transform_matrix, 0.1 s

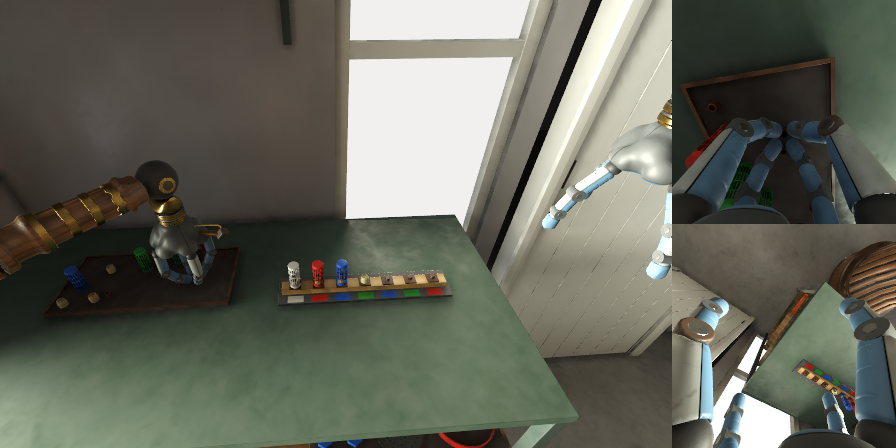R 628 -440 312, 0 0 -100, 0 100 0, 195, tips 0 -110 179, 109 0 179, 0 109 179, -109 0 179. L 679 439 41, 0 -1 -100, -69 -73 1, 18, tips 0 20 178, 17 0 177, 0 -18 177, -18 0 177. Base. Camera 123 9 663, 79 8 -61, 10 -99 0
right matrix: -1.000 0.000 -0.002 0.628 0.000 1.000 0.000 -0.440 0.002 0.000 -1.000 0.312; gripper: 0.195; thumb: 0.000 -0.110 0.179; index: 0.109 0.000 0.179; middle: 0.000 0.109 0.179; ring: -0.109 0.000 0.179
left matrix: 0.728 -0.686 -0.004 0.679 -0.686 -0.728 -0.009 0.439 0.003 0.009 -1.000 0.041; gripper: 0.018; thumb: 0.000 0.020 0.178; index: 0.017 0.000 0.177; middle: 0.000 -0.018 0.177; ring: -0.018 0.000 0.177
base: 0.000 0.000 0.000

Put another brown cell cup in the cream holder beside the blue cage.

right matrix: -1.000 0.000 -0.003 0.628 0.000 1.000 0.001 -0.440 0.003 0.001 -1.000 0.313
left matrix: 0.728 -0.686 -0.001 0.679 -0.686 -0.728 -0.008 0.439 0.005 0.007 -1.000 0.032; gripper: 0.024; thumb: 0.000 0.022 0.179; index: 0.022 0.000 0.179; middle: 0.000 -0.021 0.179; ring: -0.021 0.000 0.178
